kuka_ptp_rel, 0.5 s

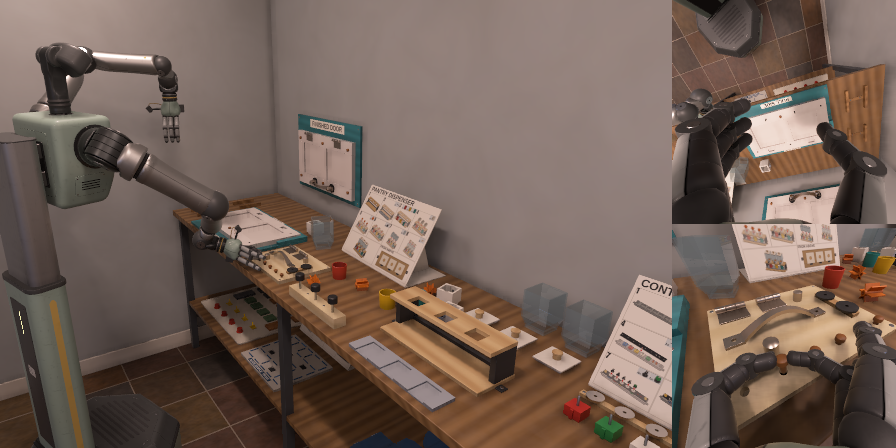R joints 51 30 -95 82 -45 -101 -106, 591 -300 854, 65 -69 -31, -71 -70 6, 9, tips 0 -17 129, 23 83 143, 0 10 131, -23 89 140. L joints 140 19 -133 83 -76 49 13, 577 192 1272, -1 0 -100, 63 77 -1, 76, tips 0 48 145, 23 -46 147, 0 -46 146, -23 -46 147. Torso joints 824. Base. Camera -685 -1700 1619, 74 59 -32, 63 -78 0

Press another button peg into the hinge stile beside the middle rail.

R: PTP_REL {A1 0.28, A2 -0.52, A3 -1.00, A4 -1.07, A5 0.22, A6 0.70, A7 0.60}
R: GRIP(0.0)
L: GRIP(76.5)
